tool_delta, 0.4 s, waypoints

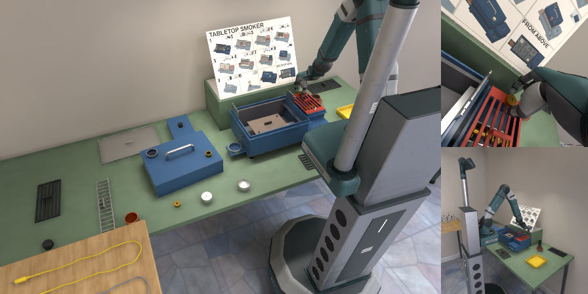R 363 804 1215, 0 100 1, -21 -1 98, 15, tips 9 25 125, 23 66 126, 7 45 69. Base. Camera 960, -2 69 72, 100 3 0

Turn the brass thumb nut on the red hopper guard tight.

R500500500500500500485t502520499i501480496m500500500 B500500500
